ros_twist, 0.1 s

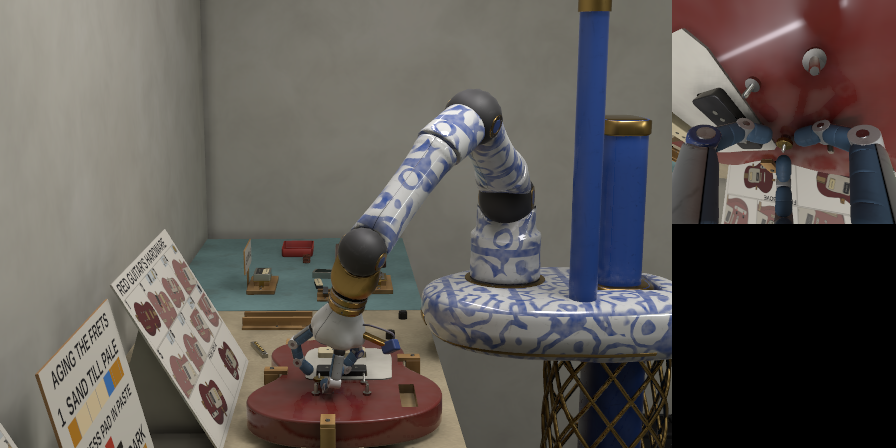R 422 380 57, 26 -28 -92, 76 65 1, 31, tips 0 -22 132, 18 11 130, -24 13 133. Base. Camera 387 1869 600, 1 -98 -19, -100 -1 -1

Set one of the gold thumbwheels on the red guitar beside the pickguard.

twist: {linear: {x: 0.000, y: -0.001, z: 0.023}, angular: {x: 0.00, y: 0.00, z: 0.00}}
gripper: {position: 0.036}
thumb: {thumb_x: 0.000, thumb_y: 0.000, thumb_z: 0.000}
index: {index_x: 0.001, index_y: 0.008, index_z: 0.011}
middle: {middle_x: 0.013, middle_y: -0.010, middle_z: 0.000}
cmd_vel: {linear: {x: 0.000, y: 0.000}, angular: {z: 0.00}}
